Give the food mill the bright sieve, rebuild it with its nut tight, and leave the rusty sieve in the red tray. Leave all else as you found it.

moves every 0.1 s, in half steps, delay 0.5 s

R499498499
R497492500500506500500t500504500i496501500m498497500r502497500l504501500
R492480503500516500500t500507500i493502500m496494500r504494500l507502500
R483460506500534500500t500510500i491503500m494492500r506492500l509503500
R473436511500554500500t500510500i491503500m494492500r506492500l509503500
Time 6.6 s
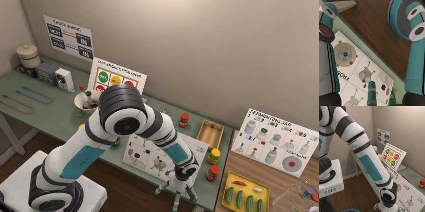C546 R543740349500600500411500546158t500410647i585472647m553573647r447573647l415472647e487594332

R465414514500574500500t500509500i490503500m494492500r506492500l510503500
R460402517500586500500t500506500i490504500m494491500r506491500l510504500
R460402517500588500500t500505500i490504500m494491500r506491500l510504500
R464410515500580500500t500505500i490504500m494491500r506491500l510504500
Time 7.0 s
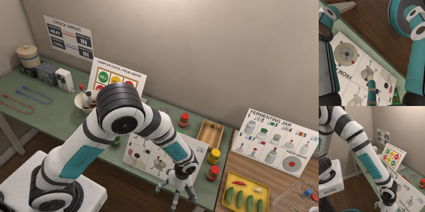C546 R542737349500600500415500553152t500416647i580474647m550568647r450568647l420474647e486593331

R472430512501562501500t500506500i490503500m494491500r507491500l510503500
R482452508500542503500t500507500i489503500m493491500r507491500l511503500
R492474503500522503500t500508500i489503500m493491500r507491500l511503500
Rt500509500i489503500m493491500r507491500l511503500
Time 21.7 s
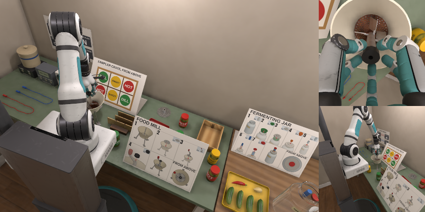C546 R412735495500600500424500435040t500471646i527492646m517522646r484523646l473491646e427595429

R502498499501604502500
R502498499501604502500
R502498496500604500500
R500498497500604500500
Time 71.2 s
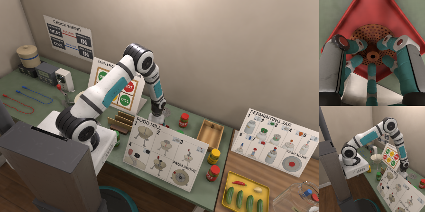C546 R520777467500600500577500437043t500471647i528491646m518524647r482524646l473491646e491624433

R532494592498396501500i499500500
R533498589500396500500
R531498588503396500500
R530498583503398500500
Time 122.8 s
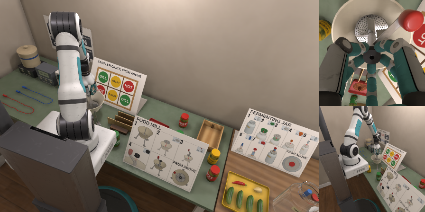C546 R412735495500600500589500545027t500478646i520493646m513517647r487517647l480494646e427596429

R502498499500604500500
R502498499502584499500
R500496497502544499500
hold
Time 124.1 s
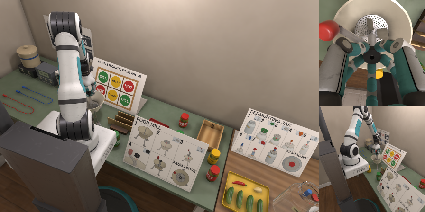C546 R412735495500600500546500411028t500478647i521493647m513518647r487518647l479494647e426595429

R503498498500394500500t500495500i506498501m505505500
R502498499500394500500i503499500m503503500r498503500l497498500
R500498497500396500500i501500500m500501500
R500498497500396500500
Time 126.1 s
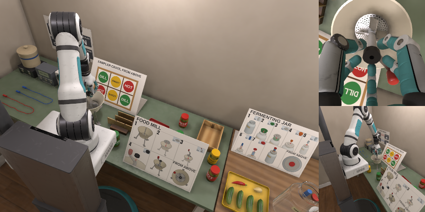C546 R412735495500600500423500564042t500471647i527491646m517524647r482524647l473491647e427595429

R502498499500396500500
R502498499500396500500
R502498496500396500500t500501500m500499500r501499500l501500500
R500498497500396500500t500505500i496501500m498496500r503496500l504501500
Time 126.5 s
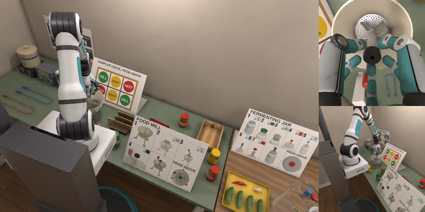C546 R412735495500600500400500491042t500471647i527491646m517524647r482524647l473491647e427596429

R500498497500396500500i496502500m497496500r504495500l505502500
R500498497500424500500t500505500i496502500m497496500r504495500l505502500
R503498498501466502500t500505500i495502500m497496500r504495500l505502500
Rt500505500i495501500m497496500r504495500l505502500
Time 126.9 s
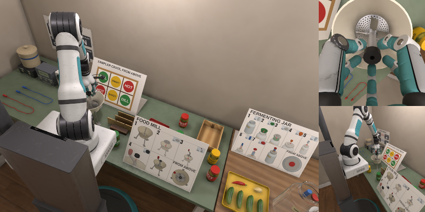C546 R412735496500600500436500423042t500471647i527491646m517524647r482524647l473491647e427596429

Rt500500499i495501500m500499500r501499499l503501500
R500498497500528500500t500503499i498501499m498497499r503496498l503501499
R500498497500570500500t500508496i492503495m494492495r507491494l509503495
R500498497500596500500t500513495i486505492m490487492r510486492l516504492
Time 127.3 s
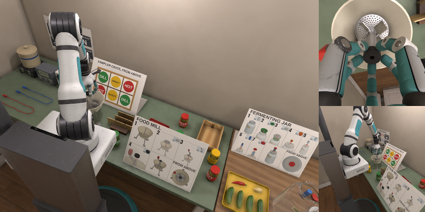C546 R412735495500600500494500400031t500477647i523493647m514520647r486519647l477493647e426596429

R502498496500604500500t500514493i483506490m488485490r511483489l518504490
R502498496500606500500r510484490
R500498497500604500500i485507491
R500496497500604500500
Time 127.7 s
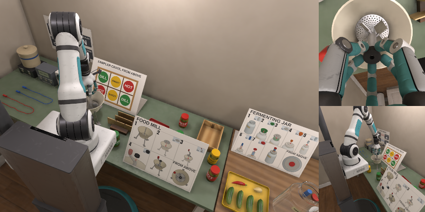C546 R412735495500600500480500402030t500478647i521493647m514519647r487518648l478494648e427595429

R500496497500604500500
R500498497500604500500
R500496497500606500500
R500496497500606500500
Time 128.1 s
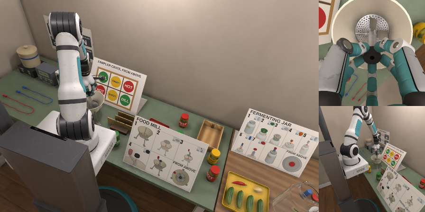C546 R412735495500600500417500444027t500479647i520493646m513518647r488517647l480494647e427595429

R502498499500604500500
R502496499501604502500i485508492l517502491
R500496497501604502500
R500498497500604500500
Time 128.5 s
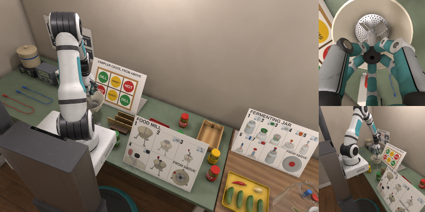C546 R412735495500600500402500519027t500479647i520493646m513518647r488517647l480494647e426596429

R502498499500604500500
R502496499501606502500
R502496499501606502500
R502498499500604500500
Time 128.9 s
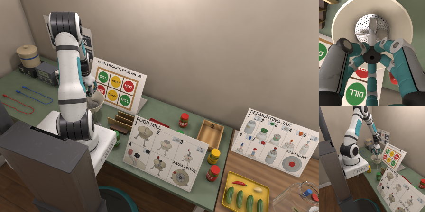C546 R412735495500600500444500583027t500479647i520493646m513518647r488517647l480494647e426596429

R502498499500604500500
R502496499501604502500
R502496499501604502500
R502498499500604500500
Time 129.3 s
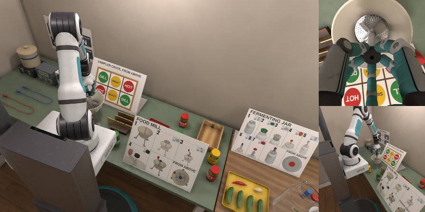C546 R412735495500600500519500598027t500479647i520493646m513518647r487517647l480494647e426596429

R502498499500604500500
R502496499500604500500
R502496499500606500500
R502498499502606499500
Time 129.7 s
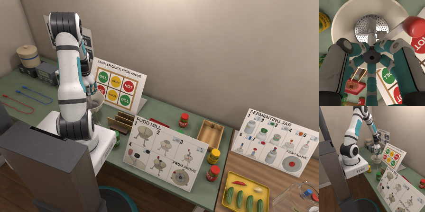C546 R412735495500600500582500557027t500479647i520493646m513518647r487517647l480494647e427596429

R500496497502604499500
R500496497500604500500
R502498499500592500500
R503496498500552500500i485507491m491485491r510484491l518503490
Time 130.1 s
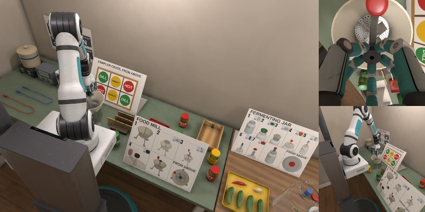C546 R412735495500600500598500482027t500479647i520493646m512518647r487517647l479494647e427596429

hold
R500498497500502500500
hold
hold
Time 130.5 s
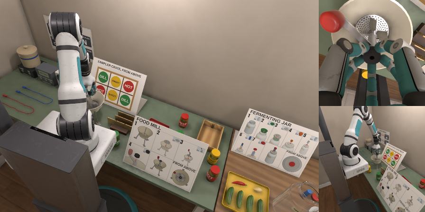C546 R412735495500600500558500418027t500479647i520494646m512518647r487517647l479494647e427596429

Rt500508496i490505495m494490494r507490494l512502494
Rt500502499i498501499m498498499r502497499l503500499
Rt500499500i501500500m500501500r499500500l499500500
R503498498500492500500r499500500
R503498498500456500500t500499500m501500500r499500500
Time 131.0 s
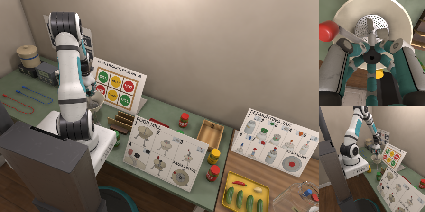C546 R412735495500600500545500411027t500479647i520494646m513518647r487517647l479494647e427596429

R500498497500416500500i501500500m501500500r500501500l500500499
R500498497501398502500t500497499i504499499m503503499r499503499l497499499
R503498498501396502500t500494499i507497499m504505499r497507498l493498499
R503498498500396500500i506497500r497505499l494498500
R500498497500396500500i503498501m502502501r498503500l497499501
R500498497500396500500
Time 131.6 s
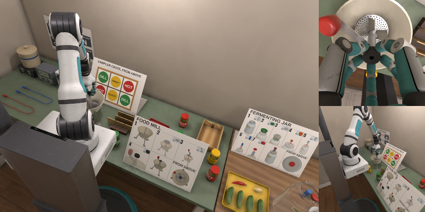C546 R412735495500600500564500423031t500477647i522494647m514520647r485518648l478493647e427596429

R502498496500396500500
R502498496500396500500m499499500r501500500
R502498499501396502500
R502498499501396502500
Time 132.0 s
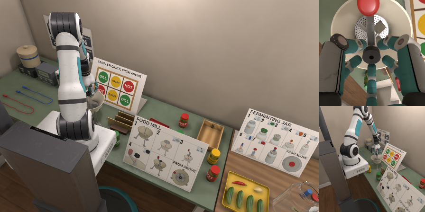C546 R412735495500600500600500491042t500471646i528491646m517524646r483523646l472491646e427596429

R502498499500396500500
R500496497500396500500
R500498497500396500500t500501501i498501500m498498500r501498500l503501500
R502498496500396500500t500504501i495502500m496495500r503496500l506502500
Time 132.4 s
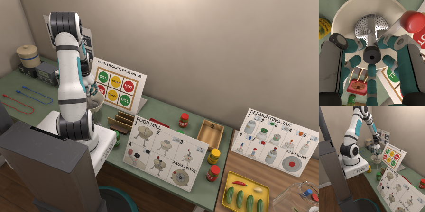C546 R412735495500600500577500564043t500471646i528491647m517524647r483524647l472491647e426596429

R502498496500404500500t500505500i495502500r503496500
R502498499500440500500t500506500i495502500m497495500r503495500l506502500
R502498499t500506500i495502500m496495500r503495500l506502500
Rt500506500i495502500m499499499r503495500l502500499
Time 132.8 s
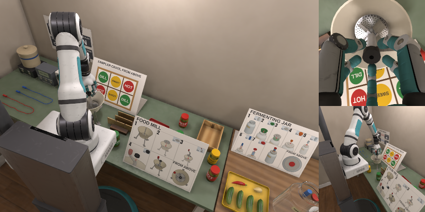C546 R412735495500600500510500599042t500471646i528491647m517523647r483524647l472491647e427596429

R500498497502508499500t500500499i499500500m500499499r503495500l501500499
R500498497500544500500t500506497i492502496m494491495r505493496l510503495
R500498497500582500500t500512494i485505491m489485491r509488491l518506491
R502498496500600500500t500516492i480508488m486481488r512483487l523507487
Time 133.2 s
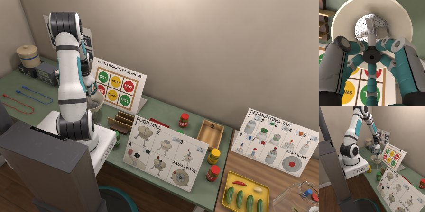C546 R412735495500600500456500590031t500476647i523493647m513519648r486519647l478493648e427596429

R500498497501604502500
R502498499501606502500
R500496497500604500500m488482488l522506488
R500496497500604500500
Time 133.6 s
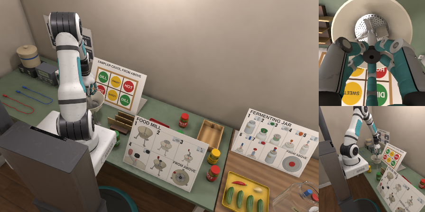C546 R412735496500600500477500597028t500478647i521492647m513518647r488517648l479493647e427596429

R500498497500604500500
R500496497500604500500
R502496499500604500500
R502498499500606500500
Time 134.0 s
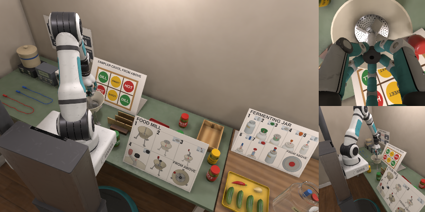C546 R412735495500600500552500586026t500479647i520493647m512517647r488517646l479494647e427596429

R502498499502606499500
R502496499502604499500i482509489r510482488l522505488
R502496499501604502500
R502496499501604502500i482512488m484484488r507480488l522503488
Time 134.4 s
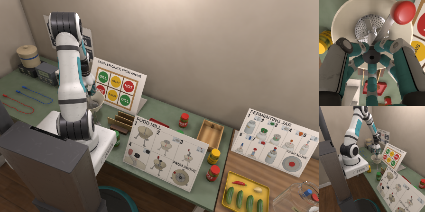C546 R412735495500600500597500525026t500479647i520493647m512517647r488517647l479494647e427596429

R502496499500598500500i482513489r506480489l522501489
R502496499500564500500i483515489m480487489r503477489l522496489
R500496497i486517490m478491489r500475488l524491488
Ri488519490m477493489r499474488l525487488
